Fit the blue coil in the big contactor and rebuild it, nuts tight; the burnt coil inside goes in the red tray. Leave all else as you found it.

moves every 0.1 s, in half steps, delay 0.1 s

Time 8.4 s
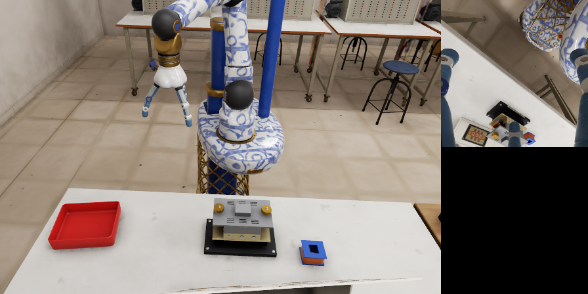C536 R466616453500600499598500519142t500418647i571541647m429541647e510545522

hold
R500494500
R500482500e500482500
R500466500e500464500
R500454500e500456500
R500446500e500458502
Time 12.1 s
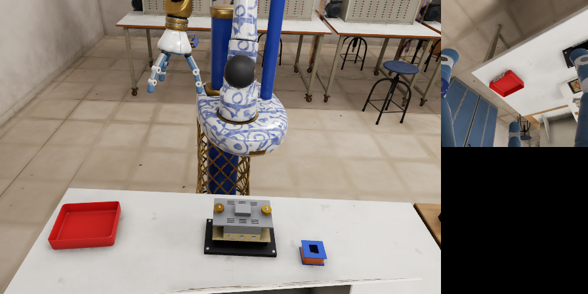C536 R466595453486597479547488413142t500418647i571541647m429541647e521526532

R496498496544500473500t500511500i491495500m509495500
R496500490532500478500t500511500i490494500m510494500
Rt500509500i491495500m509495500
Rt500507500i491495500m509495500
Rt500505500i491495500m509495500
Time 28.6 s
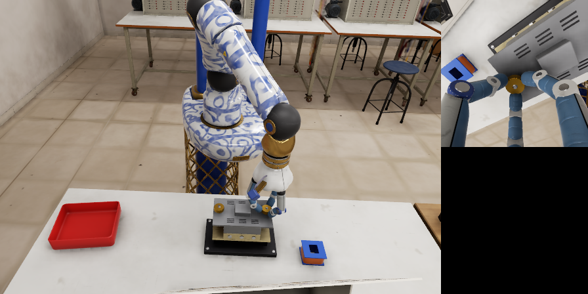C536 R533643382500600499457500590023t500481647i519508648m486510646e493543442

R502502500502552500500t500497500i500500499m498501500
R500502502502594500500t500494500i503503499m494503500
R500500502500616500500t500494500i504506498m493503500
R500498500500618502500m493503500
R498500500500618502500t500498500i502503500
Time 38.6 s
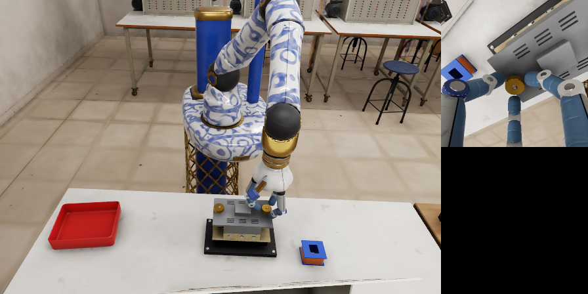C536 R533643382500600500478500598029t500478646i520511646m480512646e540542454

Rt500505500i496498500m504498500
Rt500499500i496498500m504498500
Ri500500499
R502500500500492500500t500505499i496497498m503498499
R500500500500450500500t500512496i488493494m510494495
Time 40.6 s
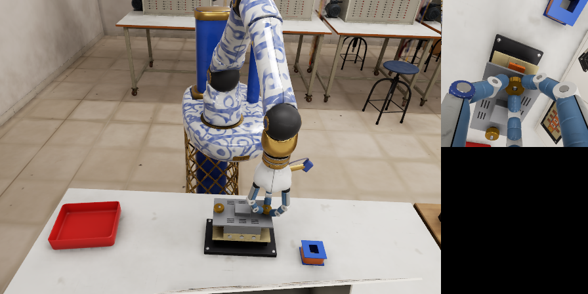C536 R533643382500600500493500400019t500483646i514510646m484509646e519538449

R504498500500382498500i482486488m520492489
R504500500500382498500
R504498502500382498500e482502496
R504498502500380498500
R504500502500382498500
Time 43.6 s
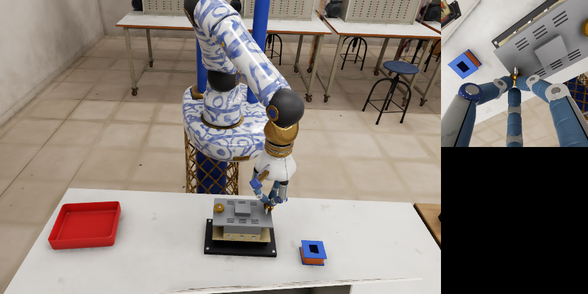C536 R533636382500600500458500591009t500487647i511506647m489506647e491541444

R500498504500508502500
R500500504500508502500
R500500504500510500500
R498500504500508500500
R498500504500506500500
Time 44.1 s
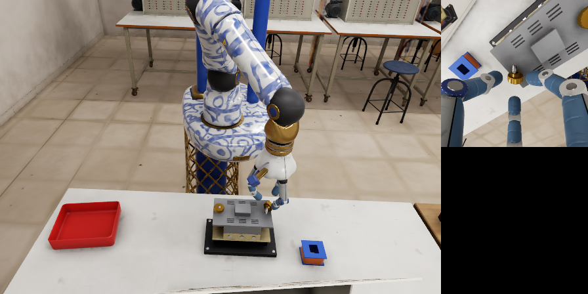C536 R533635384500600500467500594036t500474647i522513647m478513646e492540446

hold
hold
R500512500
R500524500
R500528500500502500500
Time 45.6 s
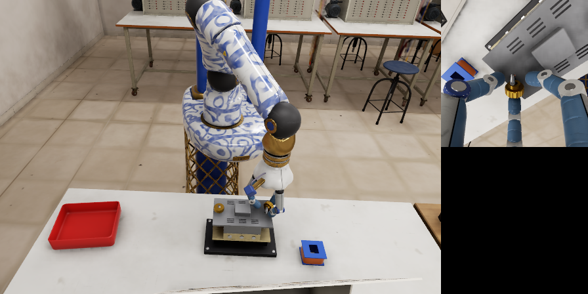C536 R533644384500600500469500595029t500478647i520512647m480512646e492543442

Rt500506500i496497500m504498500
Rt500506500i496497500m504498500
Rt500506500i495498500m504497500
Rt500506500i495498500m504497500
Rt500501499i495498500m500499500
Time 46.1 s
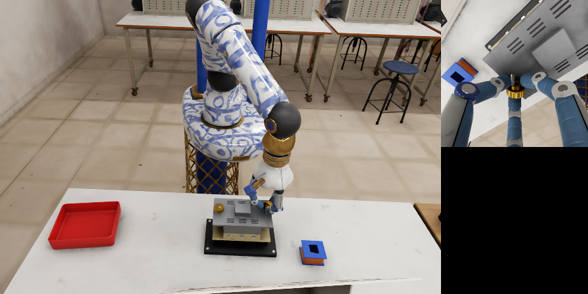C536 R533644384500600500469500595016t500486647i515509647m485509647e492543442

Rt500504498i496498498m504497498
Rt500508496i492495495m509494495
Rt500510495i491494494m511494494
R500500502i492495495
hold
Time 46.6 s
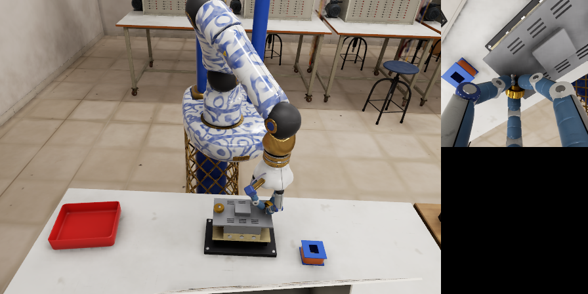C536 R533644384500600500469500595013t500488647i513506646m486508646e492543442

Ri491497496m511494495
Rt500510495i490497495m512493493
Rt500511495i489497495m514492493
Rt500511494i488497494m514492492
R500492502i489498495
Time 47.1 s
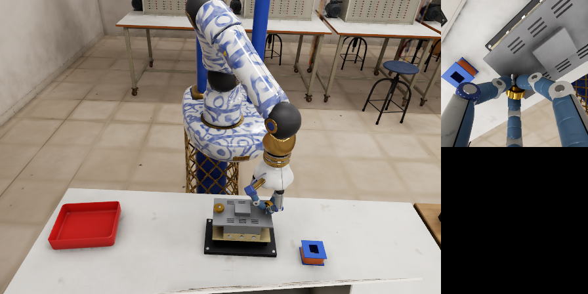C536 R533644384500600500469500595011t500489646i512504645m486508646e492543442

R502482502
R500472502t500510495i490500496m514491492
R500468500
R500468500t500505498i494503499m510491495
R500472498
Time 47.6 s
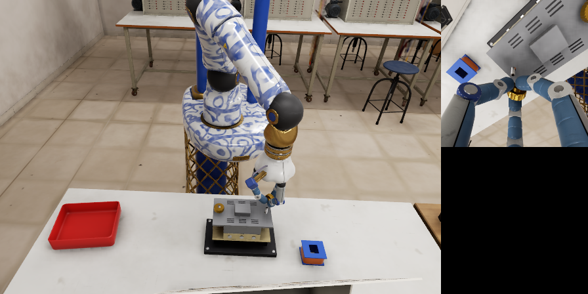C536 R534638384500600500469500595010t500491645i510504645m485510647e492541445

R500484500m510491494
R500494500m513491493
hold
hold
R494498502502512500500
R488496506502528500500
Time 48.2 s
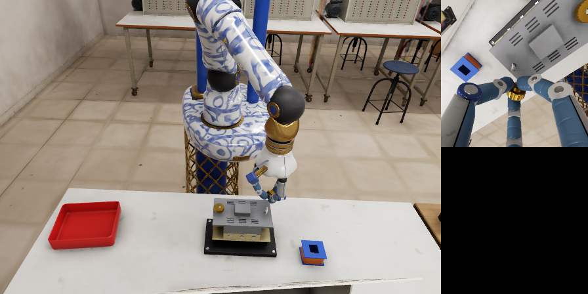C536 R533635384500600500469500595011t500490646i510506645m484509647e492540446

R476496514500552500500
R466498520500572500500
R456498523500592502500t499506497i493501497m515490491
R450500527502606502500t499507496i491500496m517490490
R448500529502610502500t499508496
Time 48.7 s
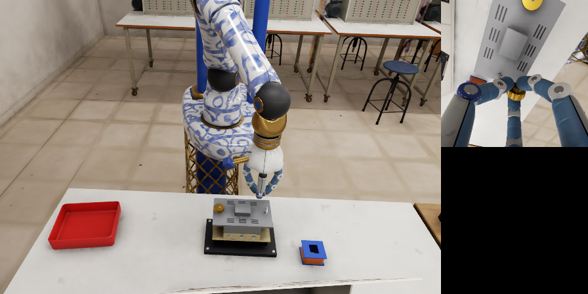C536 R526634388500600500524500597011t500490646i510506645m484509647e493535453

R446498529502612502500t499507496
R448498527500612502500t499507496
R448500527500612502500t499507497i492501497m516489490
R448500529502612502500t499506497
R448502527502612502500t499506497
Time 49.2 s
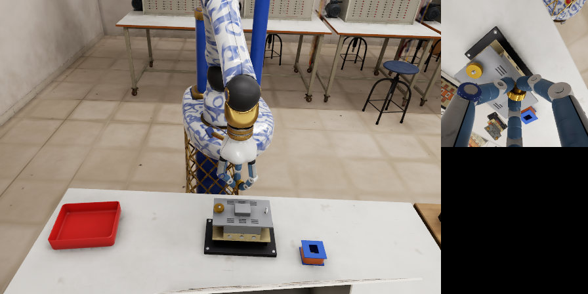C536 R510635397500600500599500516010t500491646i510506645m484509647e497528465

R450508527502612502500t499507497m517489490
R452516527502610502500t499507497i492502497
R454524525502612502500t499507497
R456530523502612502500t499507497
R458532523500610502500t499506497
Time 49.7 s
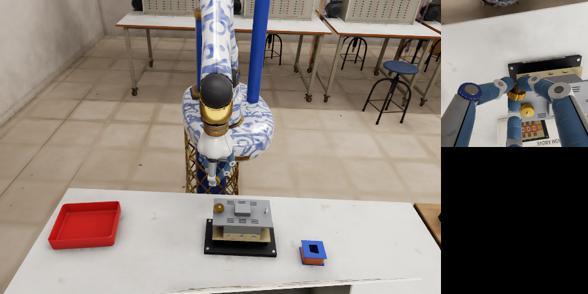C536 R498638404500600500570500429010t500490646i510506645m484509647e498527468

R460534523500612502500t499506497
R462538521500612502500t499506496
R462540519502612502500t499507496
R462542521502612502500t499507496
R464542521500612502500t499506497
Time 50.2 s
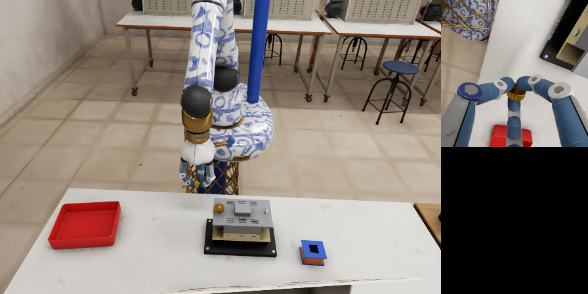C536 R487648409501600501472501404010t500490646i510506645m484509647e497528465

R466542520500612502500t499506497m518490489e492512476
R470542518500612502500t499506497e494514472
R478548514500610502500t499506497e503518464
R490550508500604504500t499506497e509522458
R496544504500590504500t499506497
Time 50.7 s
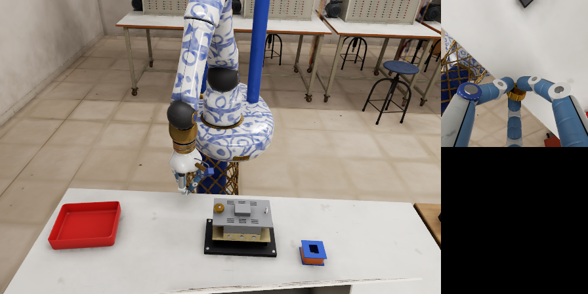C536 R479661414501600500403501477010t500491646i510506645m485509646e496532457

R498536500500568502500t499506497
R500530500500542500500t499506497
R500524502500522500500t499506497
R500514502t499505498i494502498m515491492
R500504500500502500500t499504498i496502498m513492493
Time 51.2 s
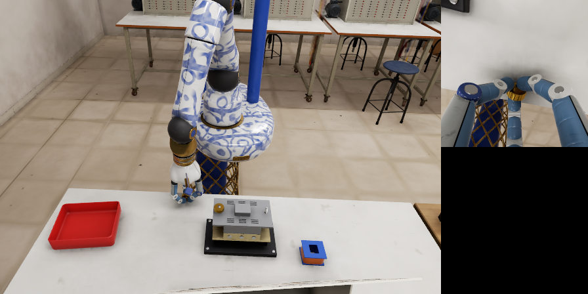C536 R478671415501600501406500533010t500491646i510506645m485509646e497538448

Rt499504498
Rt499504498
Rt499504498i495501499
R500502500
Rt499503499i496501499m510494495
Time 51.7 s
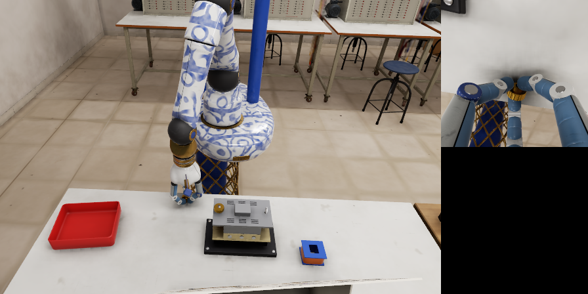C536 R478672415501600501406500533011t500490646i511507645m485509647e497538448

R500502500t500501500i499500500m503498499
Rt500499500i501500500m499500500
Rt500499500i501501500m499500500
Rt500498500i502502500m499501500
Rt500497500i503502500m499501500
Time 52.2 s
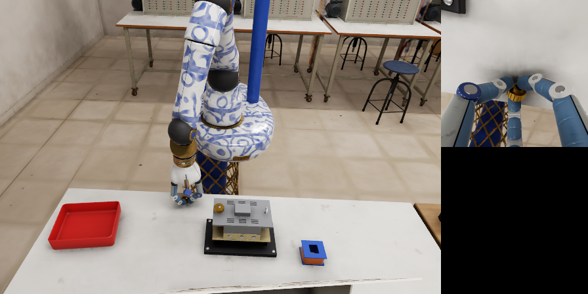C536 R478672415501600501406500533013t500489646i512506645m483510647e497538448

Rt500492500i506504500m496503500
Rt500486500i511506501m491505499
Rt500487500
Rm496502500
Rm500499500
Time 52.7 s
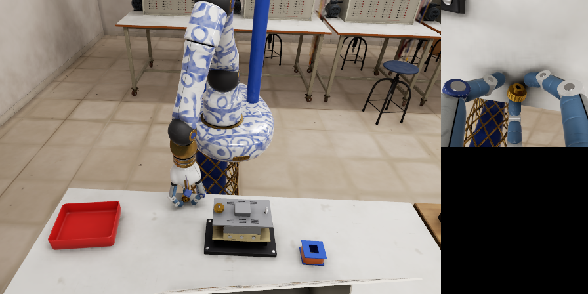C536 R478672415501600501406500533038t500474646i522513646m475515646e497538448

R500498500500502500500
R498498500500504500500
R498498500500506500500m501500500
R498498500500508500500
R500498498500508502500
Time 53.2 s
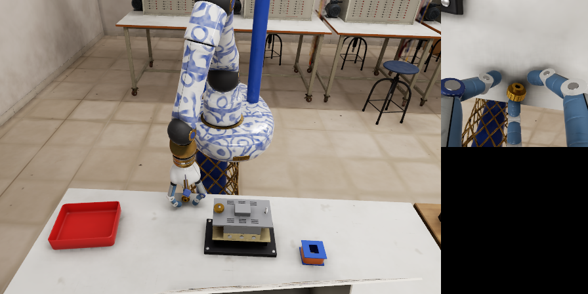C536 R478672415501600501407500536039t500473646i524514646m475514646e497538448

R500496498500506500500
R500496500500506500500
R498498500500508500500
R498498500500508500500
R498498500500508500500
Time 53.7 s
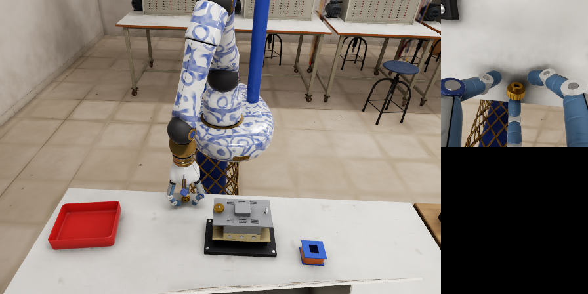C536 R478671414500600500409500542039t500473646i524514646m476514646e498538448

R498498500500506500500
R500498498500506500500
R500496498500508500500
R498496500500508500500
R498498498500506500500
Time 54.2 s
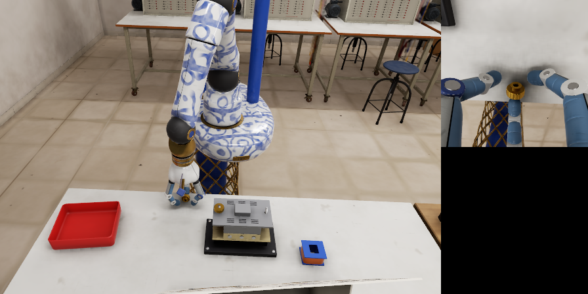C536 R477670414501600500413500548039t500473646i524514646m476514646e498537448

R498498498500506500500
R500496494500506502500
R500496492
R500496490500500500500
R498496490
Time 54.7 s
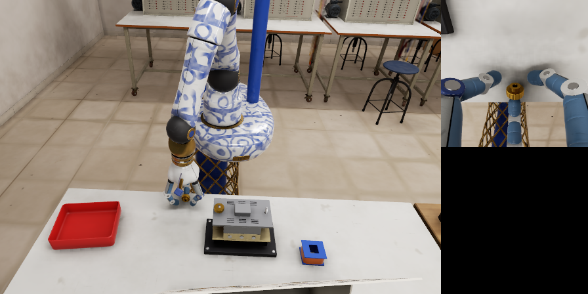C536 R477670413500600500415500553039t500473646i524514646m476514646e500537448

R498496490
R500498490
hold
R500498498
hold
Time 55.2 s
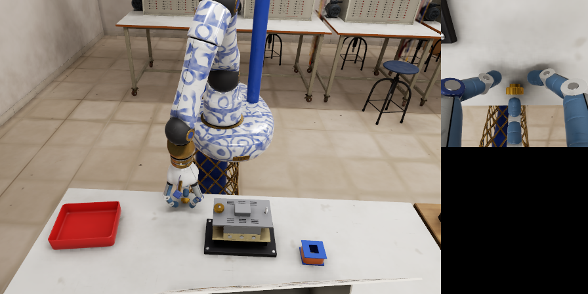C536 R477669410500600500415500553039t500473646i524514646m476514646e500538447

hold
R500484500500510500500
R502464498500522500500
R510436490500542500500
R518414478500558502500
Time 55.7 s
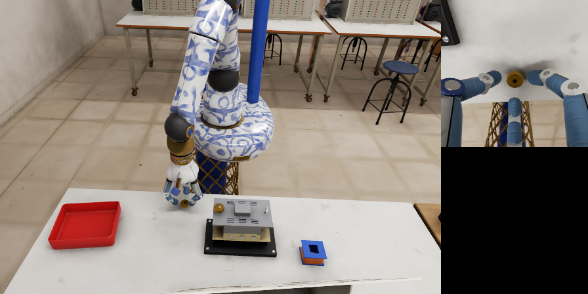C536 R477665410500600500419500559039t500473646i524514646m476514646e501536450

R533402462500570502500
R545402449500574500500
R555414439502576500500
R561434433502576502500
R567462427502572502500
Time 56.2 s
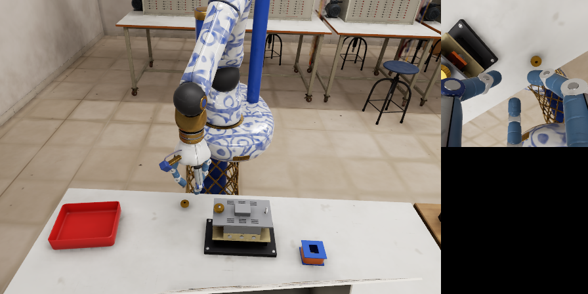C536 R488638398500600500477500597039t500473646i524513646m476514646e515531460

R567486427500564500500
R553498443500548500500
R533500462500530500500e534524476
R514500482498514500500e524514488
hold
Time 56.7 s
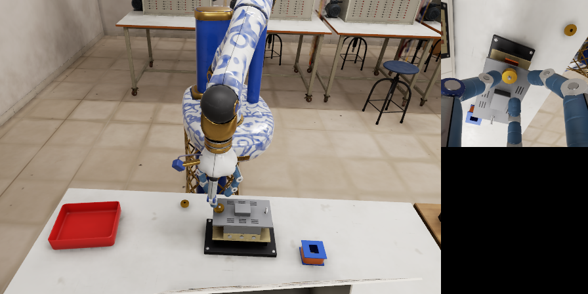C536 R501635384500600501521499598039t500473646i524513646m476514646e523537453

R500500500
hold
R500502500
R502512500e510508494
R504522500e522514488
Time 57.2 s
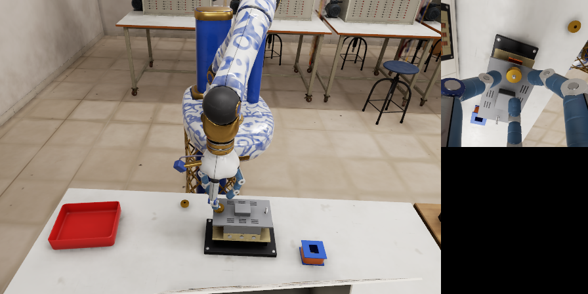C536 R502636383500600500523500597039t500473646i524513646m476514646e525537452

R506528500e526518484
R502530500t500501500i498499500m502499500e524520484
R500528500t500507500i493496500m507496500
R498520500t500511500i490495500m510494500
R498510502t500511500i490494500m510494500
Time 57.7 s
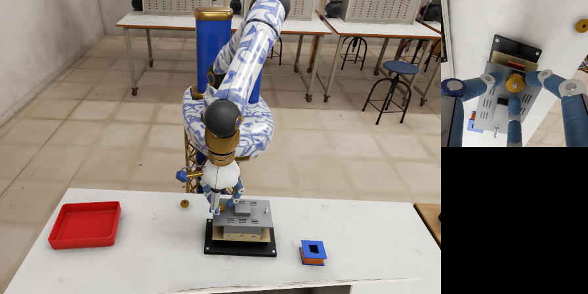C536 R503644383500600500522500597027t500479646i518511647m481511647e530542449

Rt500506500i496498500m505497500
Rt500502498i495497497m506497497
Rt500508495i487493492m513493492
R500502500500492500500t500514492i481489488m519489487
R500500500500452500500i482490489
R500498500500406498500m518491489
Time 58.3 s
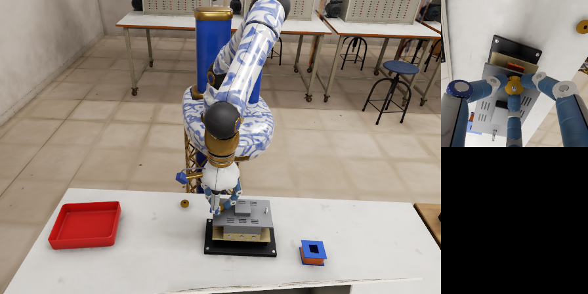C536 R503644383500600500515500599019t500482646i515509646m484508646e529541449

R500498500500386498500
R502498500500382498500
R502500500500382498500
R502498500500380498500
R502498500500382498500
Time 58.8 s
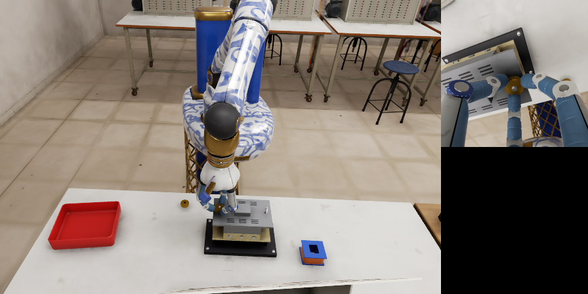C536 R503644383500600500421500561019t500482645i515509646m484509646e520538449

R502498500500382498500
R502498500500382498500
R502500500500382498500
R502500502500382498500
R500498502500382498500
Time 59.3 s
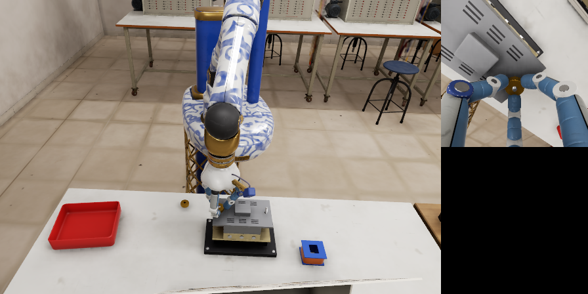C536 R503644383500600500406500465019t500483645i515509646m484509646e514537450

R502498500500382498500
R502500500500382498500
R502500500500382498500t500512494i484488490
R502498500500382498500
R502498500500382498500
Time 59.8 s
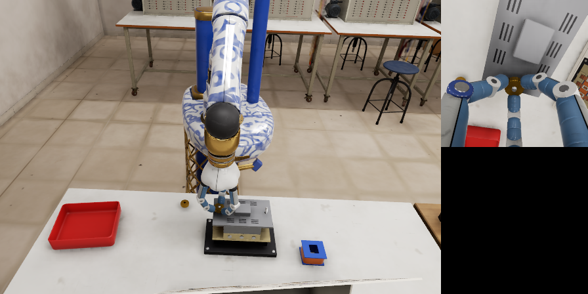C536 R503644383500600500501500400019t500482645i514509645m483509646e505536450

R502500500500382498500
R502500500500384498500
R502498500500384498500
R502498500500382498500
R502498500500382498500
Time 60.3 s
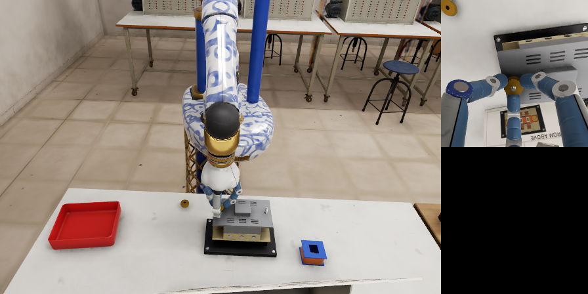C536 R503644383500600500585500447020t500481646i515508645m484508645e499536450

R502498500500382498500
R502498500498380498500
R502498500498382498500t500515493i483491490m517492491
R504498500498382498500
R504498500500382498500
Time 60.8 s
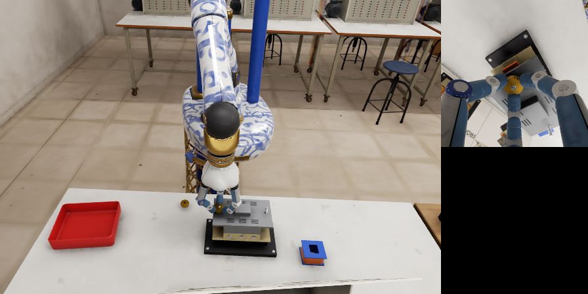C536 R503644383500600500585500553020t500481646i516507646m485508645e492537450

R504498500500382498500
R504498500498382498500
R504498500498390498500t500511495i486493493m512493494e462512497
R504498500500432498500t500503499i495497498m504497498e466512498
Rt500499500i499500500m499499500e478510498
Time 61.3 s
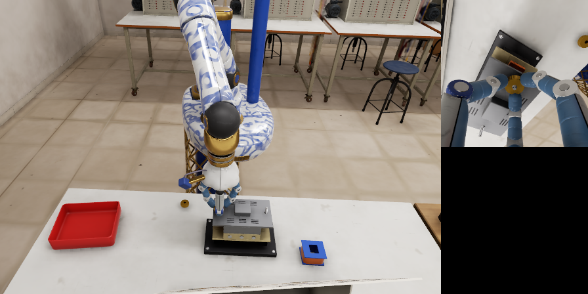C536 R502644383500600500493500600020t500482645i517508646m486509645e483539450

R504500500500498500500t500498500i500500499m499500499
R504500500500510500500t500497500i500500499m498500499e492504498
R502500500500550500500t500497500i500500499m498501500
R500502500500594500500t500494500i503502499m494503500
R502500502502616502500i504504500m494504501
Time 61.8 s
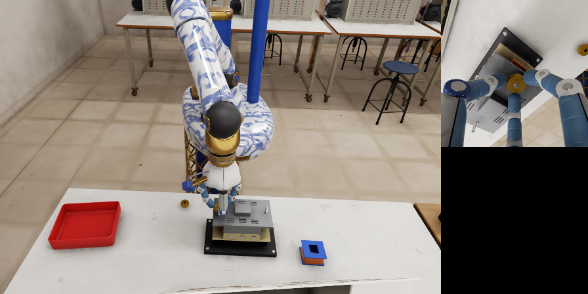C536 R503644383500600500497500600026t500478646i520509646m484510645e480540450

R500500500502620502500t500496501i504505500m494503501
R498500500500618502500i502503501
R500500500500618502500i500501500m497501501
R500500500502618500500
R500500500502618500500
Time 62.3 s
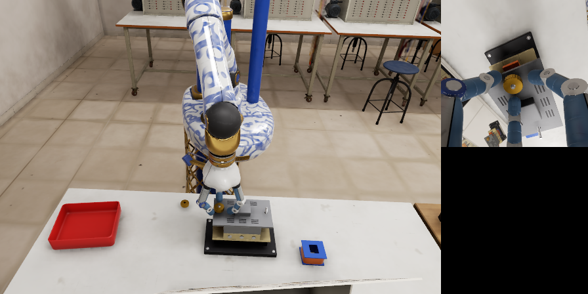C536 R503644383500600500588500547038t500473647i524514647m477513646e490537450

R498500500500618502500
R500498500500618502500
R500498500502616502500
R498500500502616502500
R498500500500618502500
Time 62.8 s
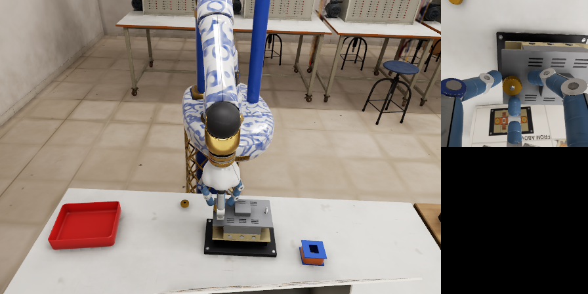C536 R503644383500600500581500442039t500473647i524514646m476513647e497536450

R500500500500618502500
R500500500500618502500
R500500500500618500500
R500500500500616500500
R498500500502616502500
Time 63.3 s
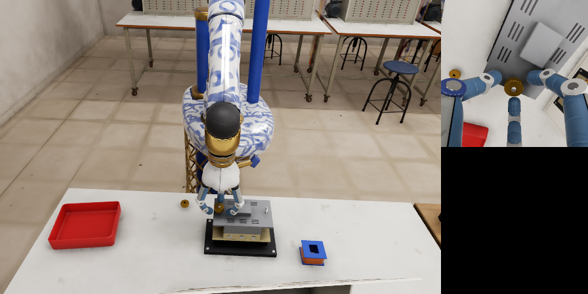C536 R503644383500600500483500401038t500473647i523513646m476513647e504536450

R500500500502618502500
R500500500500618502500
R498500502500618502500
R500500502500618502500e520502500
R500498500500618502500
